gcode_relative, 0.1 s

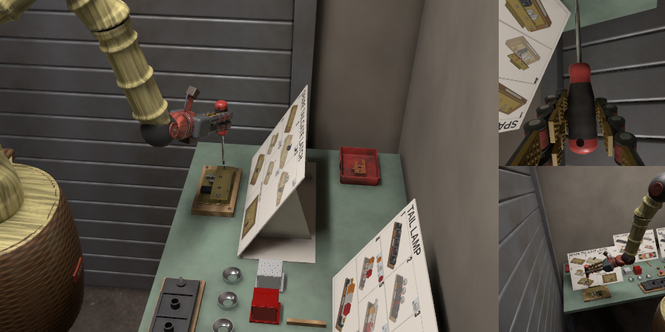R 503 388 226, 40 83 -40, -90 44 0, 32. Base. Camera 647 -972 1078, -4 80 -59, 100 5 0

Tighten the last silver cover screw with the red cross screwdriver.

G91 G1 X-0.4 Y-15.9 Z-0.1 A0.4 B-0.1 C6.3 S0.0
